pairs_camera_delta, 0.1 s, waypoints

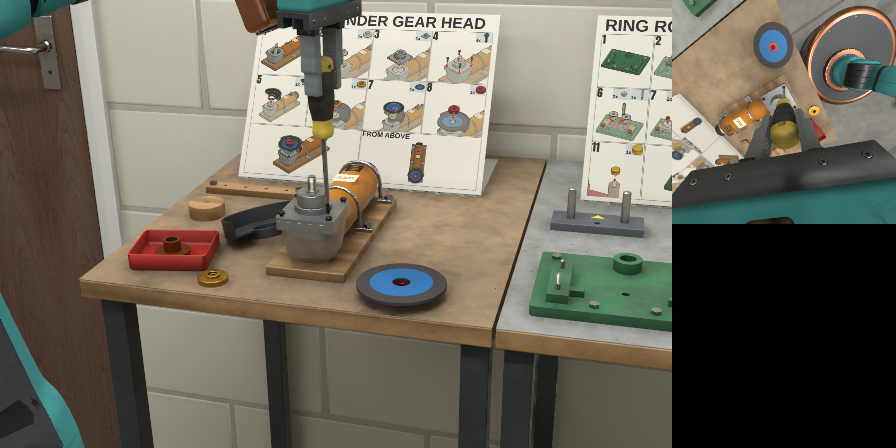R -16 -172 1132, 3 92 38, -55 33 -76, 31. Camera 532, -3 -93 -38

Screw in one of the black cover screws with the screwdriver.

position x=+0 y=+4 z=+2 rotation rx=-0.7 ry=-20.8 rz=-8.5 grip=-9
